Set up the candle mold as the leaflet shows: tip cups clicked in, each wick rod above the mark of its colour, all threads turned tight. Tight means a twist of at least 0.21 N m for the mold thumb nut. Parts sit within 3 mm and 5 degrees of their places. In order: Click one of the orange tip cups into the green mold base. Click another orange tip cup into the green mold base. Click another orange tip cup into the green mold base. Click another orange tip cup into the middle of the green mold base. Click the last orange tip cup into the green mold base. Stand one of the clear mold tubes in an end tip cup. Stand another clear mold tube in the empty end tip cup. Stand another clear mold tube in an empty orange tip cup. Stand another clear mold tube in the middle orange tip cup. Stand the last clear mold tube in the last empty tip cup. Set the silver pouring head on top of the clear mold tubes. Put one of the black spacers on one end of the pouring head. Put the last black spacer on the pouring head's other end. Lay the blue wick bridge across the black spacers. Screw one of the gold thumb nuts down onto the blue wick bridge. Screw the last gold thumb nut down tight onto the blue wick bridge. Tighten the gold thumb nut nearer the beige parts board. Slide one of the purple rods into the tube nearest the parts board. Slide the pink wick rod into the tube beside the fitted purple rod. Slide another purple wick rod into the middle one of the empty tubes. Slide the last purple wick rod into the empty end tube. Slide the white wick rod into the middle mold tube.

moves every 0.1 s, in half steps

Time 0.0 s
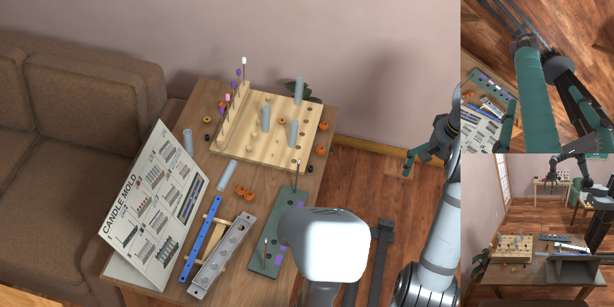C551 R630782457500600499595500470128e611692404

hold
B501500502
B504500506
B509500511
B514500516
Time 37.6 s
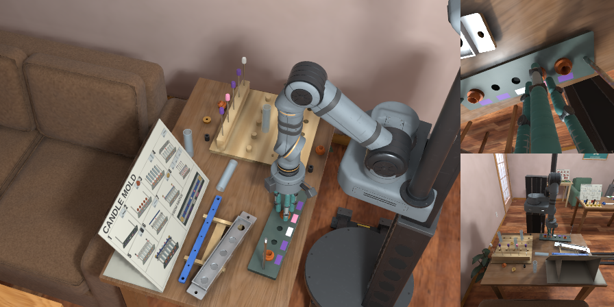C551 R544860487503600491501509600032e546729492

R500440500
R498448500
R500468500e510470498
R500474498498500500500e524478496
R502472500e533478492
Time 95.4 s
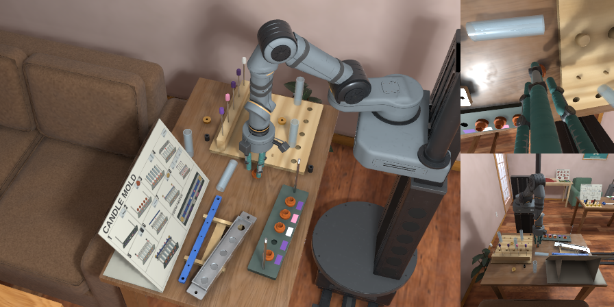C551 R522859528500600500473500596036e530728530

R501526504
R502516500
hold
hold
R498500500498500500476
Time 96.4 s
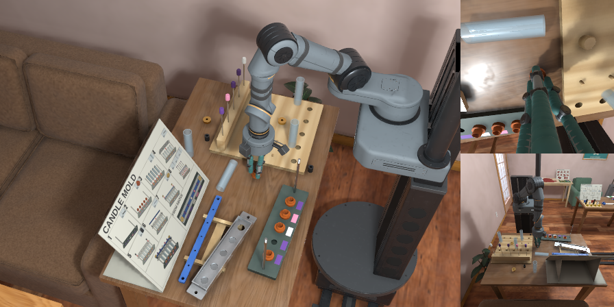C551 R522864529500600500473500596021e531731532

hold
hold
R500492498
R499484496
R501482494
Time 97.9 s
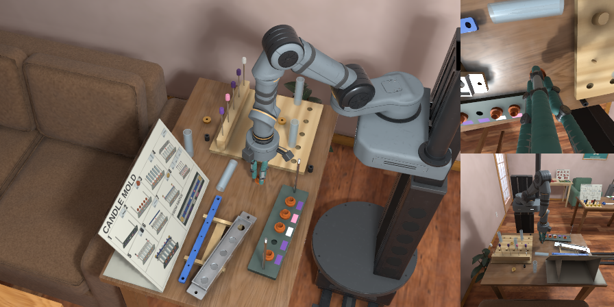C551 R524855515500600499477501597021e534723518

R519490408502508500500e542498426
R522484393502510500500
R521488395502508500500
R518490400500508498500
R518490402498508498500
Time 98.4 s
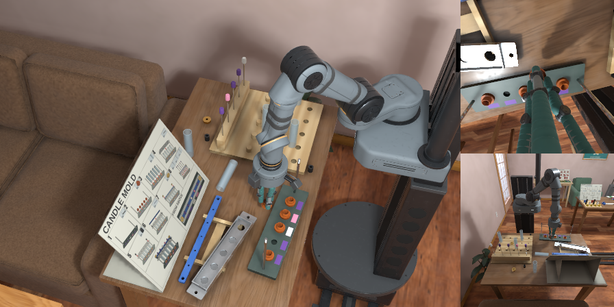C551 R529852489500600501484499599021e545722496

R518490402498508500500
R518494404498508500500
R515506410498508500500
R513518431498506500500
R506530463
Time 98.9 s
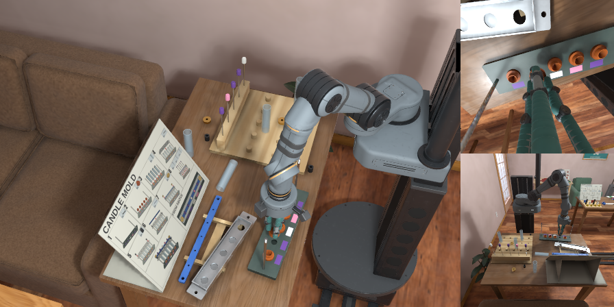C551 R534853464500600501492499600021e553726480

R502530488
R500516498
hold
R500500500
hold
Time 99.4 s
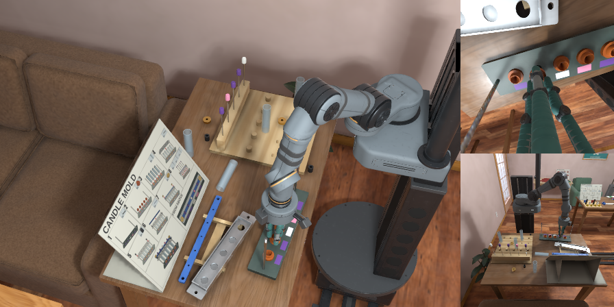C551 R534857463500600500492500600021e551729478

R498502500
R499506504
R497508507
R497510507
R499510504
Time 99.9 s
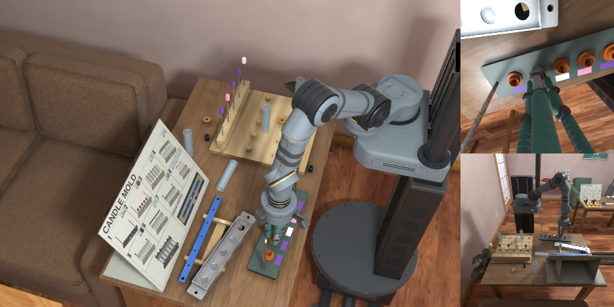C551 R534858463500600500492500600021e550730478

R500510502
R500510500
R500512500
R500512500
R500510500
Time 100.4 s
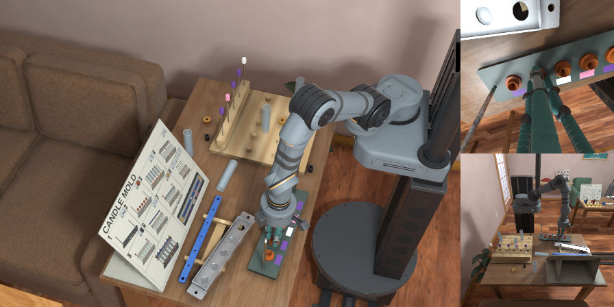C551 R534862464500600500492500600021e549732477

R500510500
R500516500
hold
hold
R498506500
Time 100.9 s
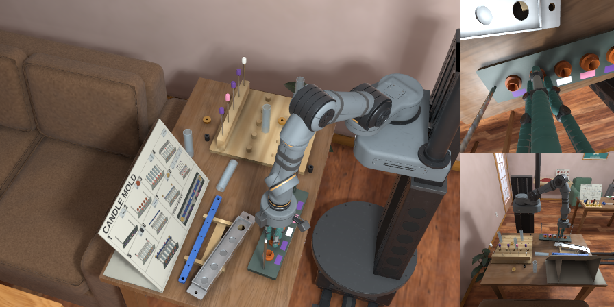C551 R534862464500600500492500600021e549733476

R498498500500500500500
R500496500
hold
hold
R498498500
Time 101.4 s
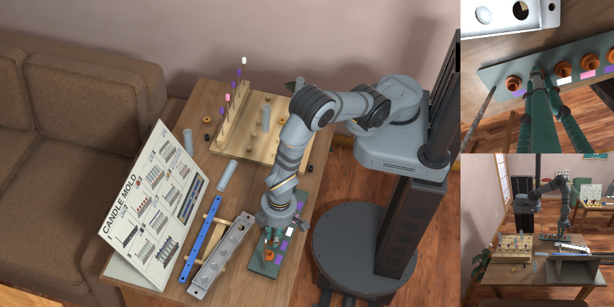C551 R534862464500600500492500600021e549732476

R498500500500500500511
hold
hold
hold
R502496502
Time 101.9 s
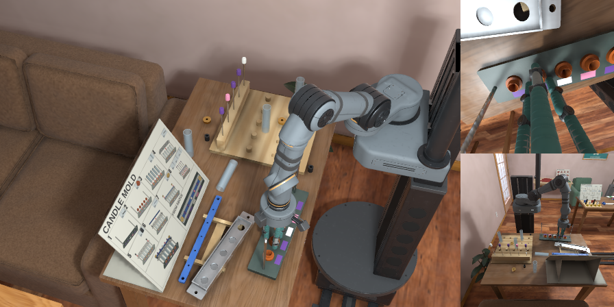C551 R533862464500600500492500600032e549733477

R499472506
R493448517500500500528
R478458550
R463482581500498500500
R454496597
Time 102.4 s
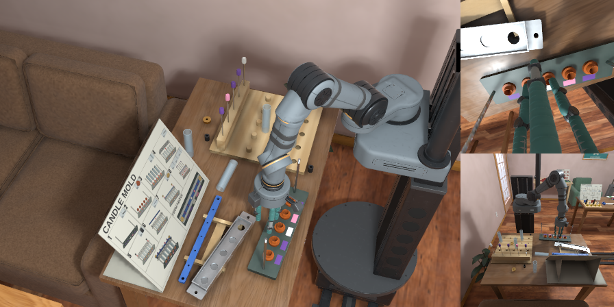C551 R527854477499600499491501600051e548725487

R452500599502498500500
R454500597502498500500
R455498597
R454498597500498500500
R454500597
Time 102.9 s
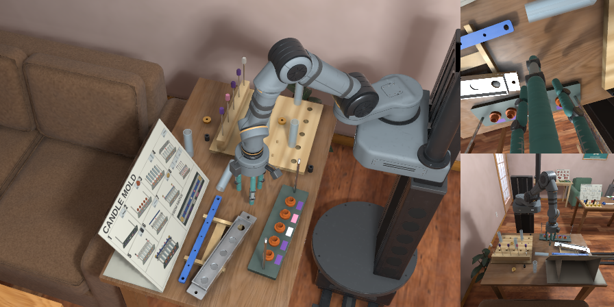C551 R515853504500600499489501599060e537725509

R455500597502498500500
R455500597502498500500
R455500595
R460502590500498500500
R470510564
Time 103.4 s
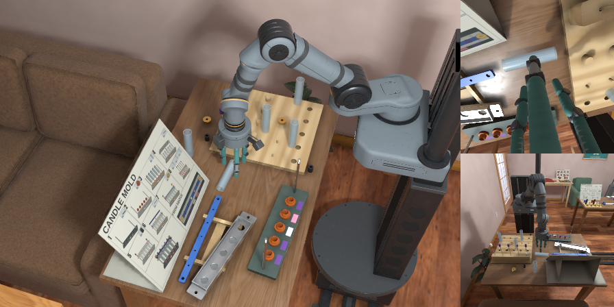C551 R504854527500600499487501599060e530727530

R482516536
R492512515502500502500
hold
hold
hold
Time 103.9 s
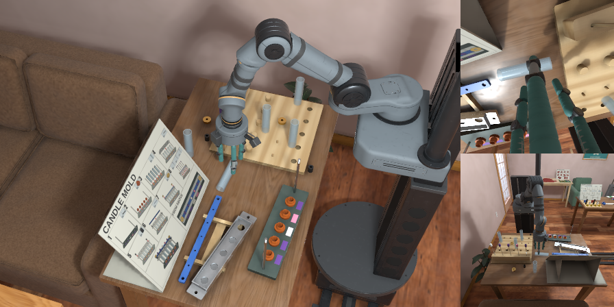C551 R501856532500600500486500599060e528729533

R502516498
R502532498500498500500
R500538498
R500536500
R502532500
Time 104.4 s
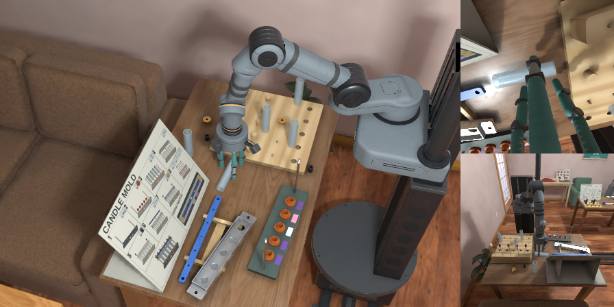C551 R502864532500600500486500599060e524735533

R500528500
R498516500
R500506500
hold
R500500500500500500474
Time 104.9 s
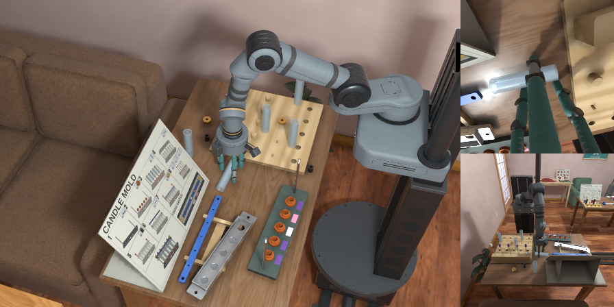C551 R502867532500600500486500599060e522738533

R500500500
hold
hold
hold
hold
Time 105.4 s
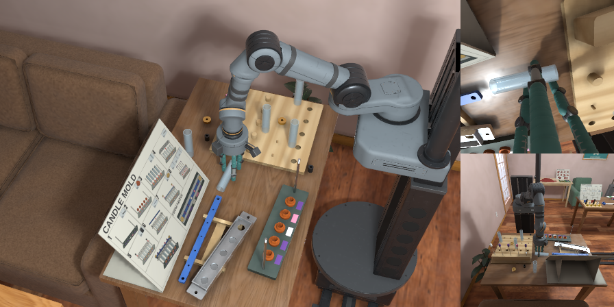C551 R502867532500600500486500599043e522738533

hold
hold
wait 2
R500466500
R504430497
R513408492
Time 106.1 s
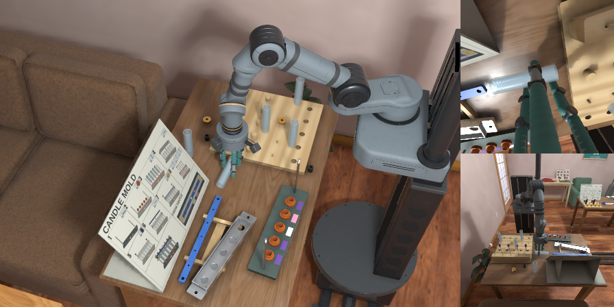C551 R502860531499600500486500599042e526732533

R522400486502500500500
R531412479506498499500
R536430476513496496500
R533452478523494494500
R526470484533494492500
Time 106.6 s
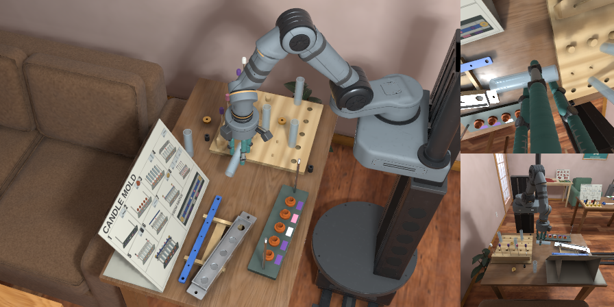C551 R509839527500600506483494598042e542716525

R522478486537492494500
R522478486540490495500
R526478485538490496500
R532478483538490496500
R533476478538490498500
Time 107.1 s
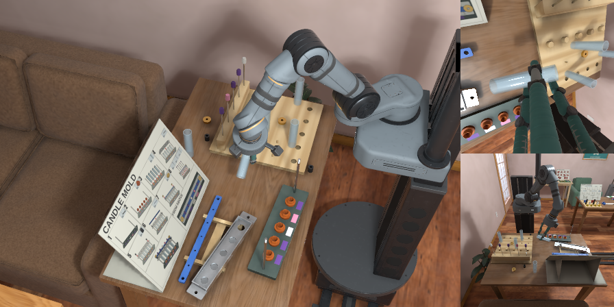C551 R517832523503590543473460588042e546718505

R536476474538492498500
R540476473540492495500
R540476473537490494500
R542476473537490494500
R542474473538492496500
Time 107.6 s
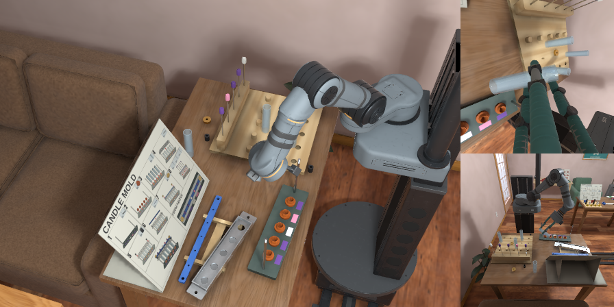C551 R527825516501570572464433565042e551724484

R540474473536492496500
R540476475536490496500
R539478477538490496500
R534480476538492496500
R531484477536492496500
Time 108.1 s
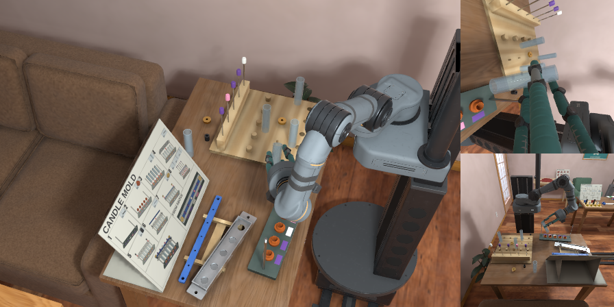C551 R537818509496541591457417535042e558736464

R527488481535490494500
R526490484535490494500
R522494486536492496500
R522498486536492496500
R524506484532492497500
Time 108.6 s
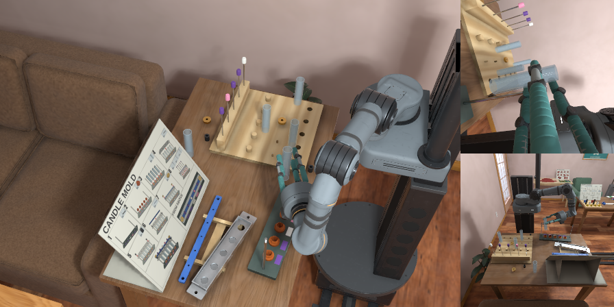C551 R544816504489508599452413502042e564755450

R529530479518494499500
R534558474
R525576482
R511582492498500498500
R502570500
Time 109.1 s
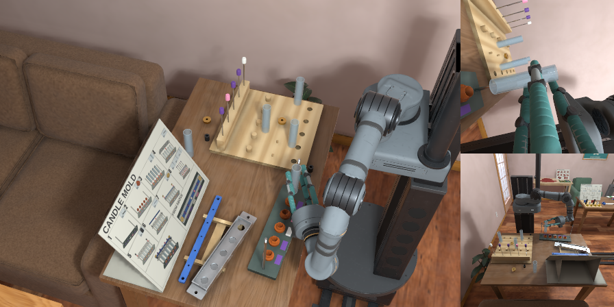C551 R551832499486499599451413492042e570777444

R498554500
R498528498
hold
R500500500
hold
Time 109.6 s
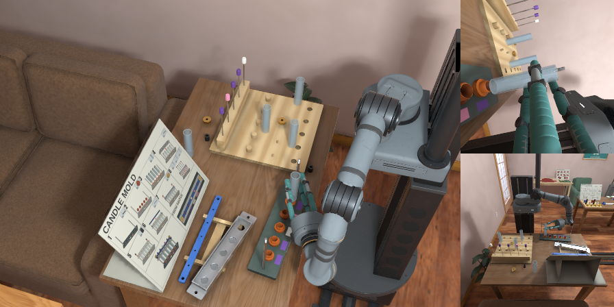C551 R551839499486500599451413493042e570783444

R500500500
R496504501
R494508501
R494508501502500500500
R496510501
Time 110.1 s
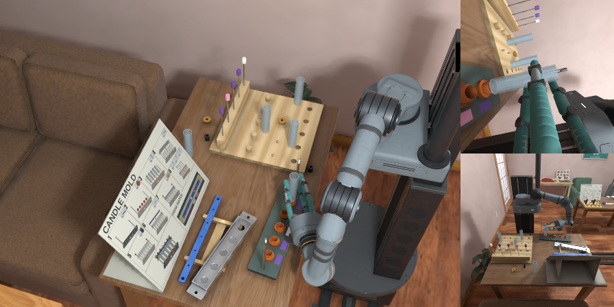C551 R550840499486500599451413493042e570785445

R500510500
R500512500
R500512500
R500510502
R500510502
